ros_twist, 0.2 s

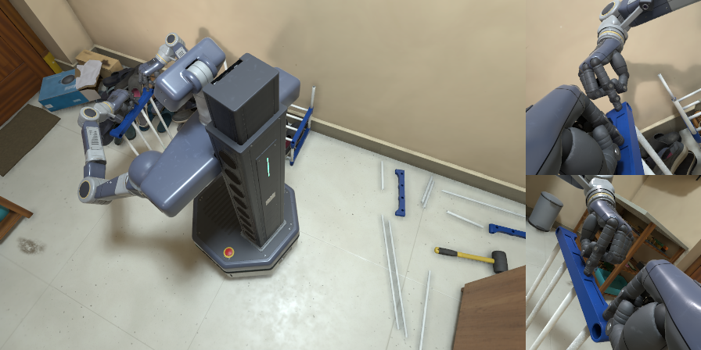R 625 -85 583, 3 49 -87, 20 85 49, 0, tips 21 44 80, 17 49 125, 6 44 74, -10 40 67, -22 38 60. L 597 5 583, 10 -48 -87, -33 81 -49, 0, tips 21 -44 81, 17 -49 125, 7 -43 74, -10 -40 66, -23 -39 60. Base. Camera -466 295 1586, 35 -33 -88, -75 -66 -5

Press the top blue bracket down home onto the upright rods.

right_twist: {linear: {x: 0.005, y: -0.001, z: -0.003}, angular: {x: 0.00, y: 0.00, z: 0.00}}
right_gripper: {position: 0.000}
right_thumb: {thumb_x: 0.000, thumb_y: 0.000, thumb_z: 0.000}
right_index: {index_x: 0.000, index_y: 0.000, index_z: 0.000}
right_middle: {middle_x: 0.000, middle_y: 0.000, middle_z: 0.000}
right_ring: {ring_x: 0.000, ring_y: 0.000, ring_z: 0.000}
right_little: {little_x: 0.000, little_y: 0.000, little_z: 0.000}
left_twist: {linear: {x: 0.003, y: -0.002, z: -0.003}, angular: {x: 0.00, y: 0.00, z: 0.00}}
left_gripper: {position: 0.000}
left_thumb: {thumb_x: 0.000, thumb_y: 0.000, thumb_z: 0.000}
left_index: {index_x: 0.000, index_y: 0.000, index_z: 0.000}
left_middle: {middle_x: 0.000, middle_y: 0.000, middle_z: 0.000}
left_ring: {ring_x: 0.000, ring_y: 0.000, ring_z: 0.000}
left_little: {little_x: 0.000, little_y: 0.000, little_z: 0.000}
cmd_vel: {linear: {x: 0.000, y: 0.000}, angular: {z: 0.00}}
